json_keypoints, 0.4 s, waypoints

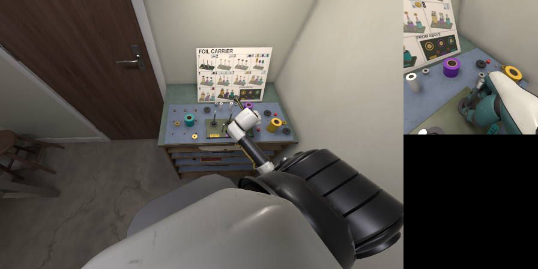R 373 -444 56, 36 1 -93, 3 -100 0, 8, tips 15 31 124, 15 64 126, 7 45 64, -10 42 58, -22 41 52. Base. Camera 56 -34 672, 47 -22 -86, -42 -91 0
{"arm": {"points": [329.5, -444.9, 167.6, 372.2, -430.4, 55.6, 373.0, -458.2, 55.7], "thumb": [14.8, 31.5, 124.3], "index": [15.2, 64.1, 125.7], "middle": [6.6, 44.5, 64.0], "ring": [-9.7, 42.0, 57.9], "little": [-21.6, 41.0, 52.2]}, "base": [0.0, 0.0, 0.000]}

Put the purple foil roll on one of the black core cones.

{"arm": {"points": [330.9, -445.1, 244.3, 373.1, -412.0, 132.2, 374.8, -476.9, 132.5], "thumb": [14.7, 5.9, 124.3], "index": [15.3, 87.7, 125.8], "middle": [6.6, 45.0, 72.4], "ring": [-9.7, 39.9, 64.3], "little": [-21.6, 40.0, 56.2]}, "base": [0.0, -0.1, 0.000]}
